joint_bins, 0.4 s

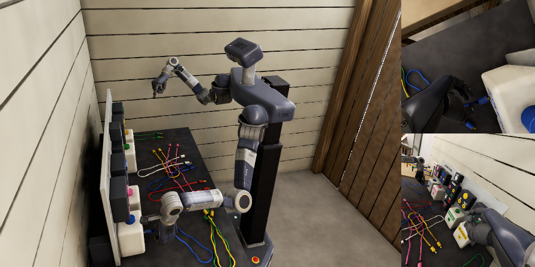R joints 82 69 -38 80 105 -103 -35, 406 -428 333, 12 32 -94, 76 58 30, 0, tips 33 78 94, 29 110 121, 6 41 64, -10 38 59, -22 37 54. L joints 54 48 -42 69 46 -100 97, 530 370 73, 28 -73 -62, 14 -61 78, 14, tips 16 -34 124, 23 -63 125, 6 -62 124, -10 -40 66, -21 -39 59. Torso joints 605. Base. Camera 567 1184 1014, -22 -83 -51, -97 24 2

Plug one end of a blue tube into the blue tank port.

128 128 128 128 128 128 128 0 128 128 128 128 128 128 128 128 128 128 128 128 128 128 128 116 129 130 121 125 123 156 0 129 115 123 127 133 126 128 134 126 128 128 125 128 128 127 128 128 128 128
